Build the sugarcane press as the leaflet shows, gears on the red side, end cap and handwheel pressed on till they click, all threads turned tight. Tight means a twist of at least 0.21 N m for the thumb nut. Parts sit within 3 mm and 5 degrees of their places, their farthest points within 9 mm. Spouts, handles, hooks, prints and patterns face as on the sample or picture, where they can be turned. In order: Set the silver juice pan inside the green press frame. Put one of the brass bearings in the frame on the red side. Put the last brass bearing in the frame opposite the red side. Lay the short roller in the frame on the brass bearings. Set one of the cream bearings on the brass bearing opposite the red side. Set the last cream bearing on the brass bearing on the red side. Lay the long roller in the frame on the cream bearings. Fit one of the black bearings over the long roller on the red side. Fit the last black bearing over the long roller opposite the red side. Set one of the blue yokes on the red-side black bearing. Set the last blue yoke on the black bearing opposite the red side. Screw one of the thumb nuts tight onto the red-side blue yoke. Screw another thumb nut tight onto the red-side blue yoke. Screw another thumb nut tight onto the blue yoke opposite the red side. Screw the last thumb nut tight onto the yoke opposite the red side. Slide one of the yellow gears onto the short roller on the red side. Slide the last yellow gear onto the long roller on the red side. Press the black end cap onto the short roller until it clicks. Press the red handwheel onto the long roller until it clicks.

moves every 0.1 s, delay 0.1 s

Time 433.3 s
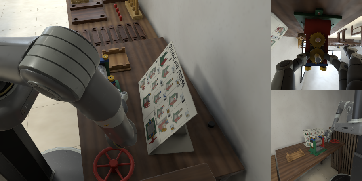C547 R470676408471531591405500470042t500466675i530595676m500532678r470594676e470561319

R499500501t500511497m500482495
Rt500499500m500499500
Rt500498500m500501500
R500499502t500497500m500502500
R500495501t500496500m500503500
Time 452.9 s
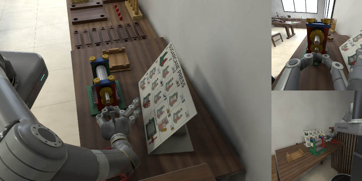C547 R473688397473522594596500527000t500489676i530621660m500506678r470621660e455590293

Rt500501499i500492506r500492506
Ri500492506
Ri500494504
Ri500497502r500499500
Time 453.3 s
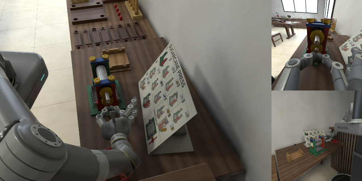C547 R473688397473522594596500527000t500487676i530612667m500507678r470612667e455590293

hold
R500498500t500501499i500502499m500498498r500501499
R499491499498499499500t500494500i500506496m500506500r500506496
R498483499495497498500t500485500i500512491m500518500r500511492
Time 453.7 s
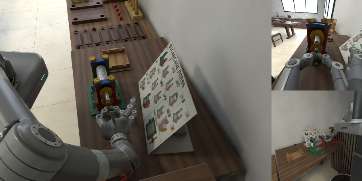C547 R473688397473522594596500527000t500487676i530609669m500507678r470611668e455590292

R498474500493495497500t500480500i500513490m500523500r500512490
R499469502492493497500i500511491m500519500
R500470503492493497500m500510500r500505496
R502472505492494497500t500496500
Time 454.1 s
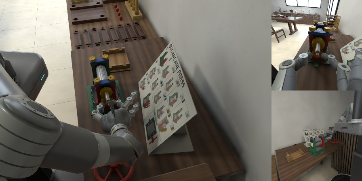C547 R472680396469531590595499532028t500473676i530621660m500524678r470621660e456573296

R505470508491493496500
R509468513490492495500
R512470517490491494500t500501500
R515473520490491494500
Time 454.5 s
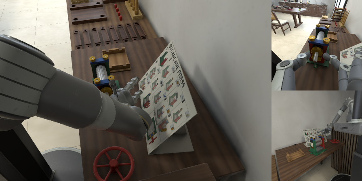C547 R474665400462547580590499544040t500467676i530623659m500531678r470625657e457552308

R517476522490491493500
R519480524490491493500
R520483527489491492500
R521486529489491491500m500499500
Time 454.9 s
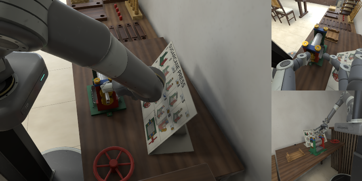C547 R482655409457562565583498556040t500468676i530623659m500531678r470625657e458538325

R521489530490490490500
R521492531490490490500
R522494532489490489500
R521497534489489488500
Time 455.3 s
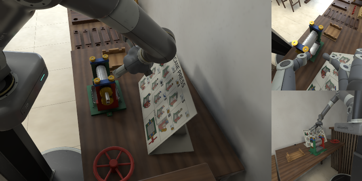C547 R491650422459578548573497568039t500468676i530623659m500530678r470625657e461531344

R521500536489489486500
R520503537490489485500
R519505538490488485500
R518509539490487484500
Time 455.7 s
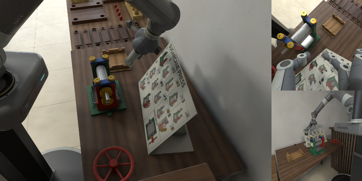C547 R500650435467590530562497579039t500468676i530623659m500530678r470625657e463529364

R516513541491487482500
R515515542492487481500
R515517542493487480500
R515519542493486479500
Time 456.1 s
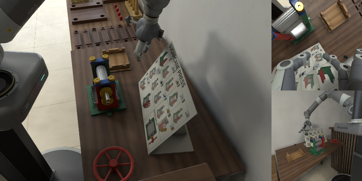C547 R509655454488599510542496591039t500468676i530623659m500530678r470625657e463532385

R516520542494486479500
R517520542495486479500
R520521540496486478500
R523523538497486478500
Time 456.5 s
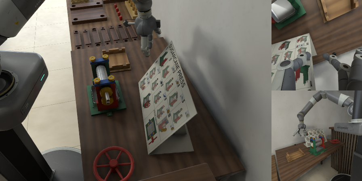C547 R517663473517599501521496598039t500468676i530623659m500530678r470625657e459538406

R527527535499485478500
R529532530500485478500
R531537524501486478500
R529538520502487480500e480537542
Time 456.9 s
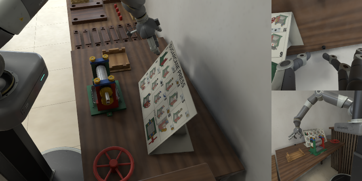C547 R529674489546588504499496600039t500468676i530623659m500530678r470625657e453548425

R523531513502490485500e481534535
R518524506502493489500
R516521504502494490500
R515522504501494491500e485532522
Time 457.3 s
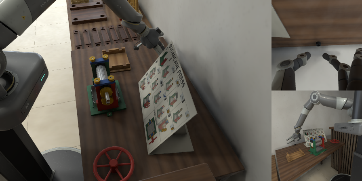C547 R540687497564576515483495598039t500468676i530623659m500530678r470625657e446563440

R515522504501494492500e494531514
R516523501501495492500
R513520500501496493500
R510515499501497495500
